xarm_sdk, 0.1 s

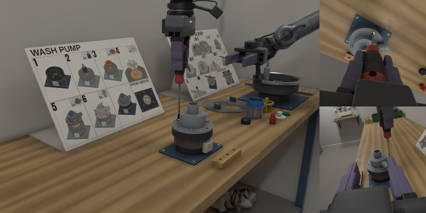R 416 -185 217, 0 100 -6, 100 0 0, 46. L 468 37 230, -1 1 -100, 29 -96 -1, 33. Base. Camera -4 689 374, 61 -73 -31, -77 -64 0
right.set_servo_cartesian([415.6, -185.4, 216.5, -178.3, -86.8, 88.1])
right.set_gripper_position(414)
left.set_servo_cartesian([467.7, 36.9, 230.0, -179.5, 0.2, 16.9])
left.set_gripper_position(295)
base.move(0.0, 0.0, 0.0)

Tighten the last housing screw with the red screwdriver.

right.set_servo_cartesian([415.5, -185.7, 216.7, -177.9, -86.7, 87.7])
left.set_servo_cartesian([466.8, 36.6, 229.0, -179.7, 0.2, 16.7])
left.set_gripper_position(0)
